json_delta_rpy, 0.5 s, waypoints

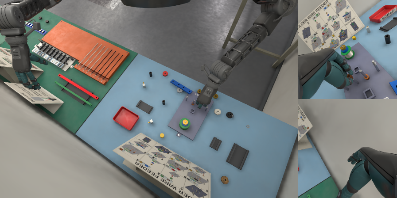R 405 -466 411, 0 0 -100, 100 0 0, 96, tips 15 -12 123, 21 106 124, 4 106 125, -13 107 122. L 380 237 81, 1 1 -100, -87 49 -1, 6, tips 15 -34 124, 24 -55 126, 6 -56 125, -10 -42 56. Base. Camera 751 64 974, -40 -12 -91, -6 99 -10

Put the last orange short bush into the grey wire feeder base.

{"left": {"position": {"x": -1.4, "y": -0.4, "z": -12.3}, "rotation": {"roll": -2.5, "pitch": 0.2, "yaw": 0.0}, "grip": 0.00, "thumb": {"thumb_x": 2.0, "thumb_y": -12.8, "thumb_z": -3.8}, "index": {"index_x": -2.2, "index_y": 8.0, "index_z": -2.8}, "middle": {"middle_x": -0.3, "middle_y": 5.6, "middle_z": -2.4}, "ring": {"ring_x": 0.0, "ring_y": 0.4, "ring_z": 0.7}}, "base": {"forward": -0.1, "left": -0.2, "turn_left": -0.1}}
